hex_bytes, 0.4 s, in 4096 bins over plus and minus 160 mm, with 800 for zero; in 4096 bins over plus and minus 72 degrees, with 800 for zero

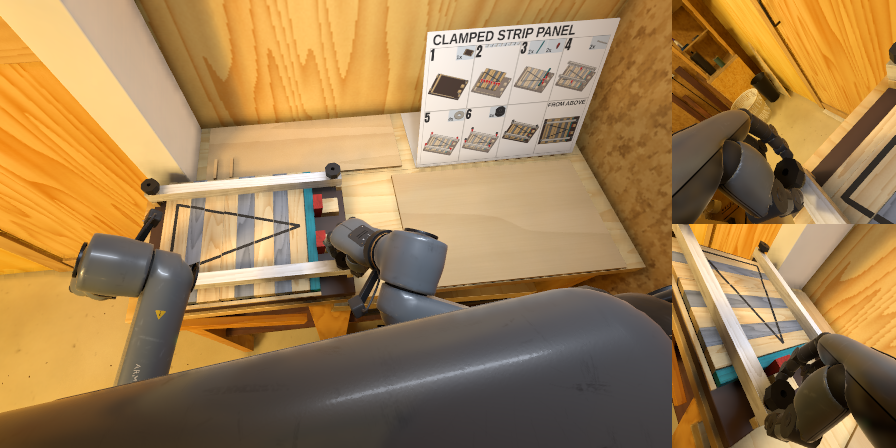R 20 578 215, -1 100 0, -62 0 78, 20, tips 17 22 123, 26 73 125, 6 44 74, -13 40 66. L -381 576 171, 0 100 2, 99 0 -14, 19, tips 17 -23 123, 26 -72 125, 6 -44 75, -13 -40 66. Base. Head -12 63. Camera 676, 0 89 45, 100 0 0

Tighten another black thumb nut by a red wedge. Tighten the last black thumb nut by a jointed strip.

7FC8028057FA7FD7EFFCA8018487F37F07C17E88007FF7DB8017FF7E87FD8018057F87F97E4FE980E7B37E77FE8537DB8008017D58017FF7D3800800800800800
